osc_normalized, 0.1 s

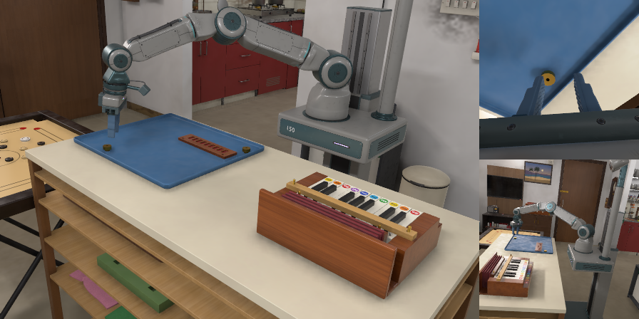R 679 -365 78, 8 -8 -99, 73 69 0, 38. Base. Camera 1388 765 551, -69 -60 -39, -67 74 4

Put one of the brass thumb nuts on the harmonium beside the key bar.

[0.004, -0.056, -0.005, -0.003, -0.001, 0.009, 0.31, 0.000, 0.000, 0.000]
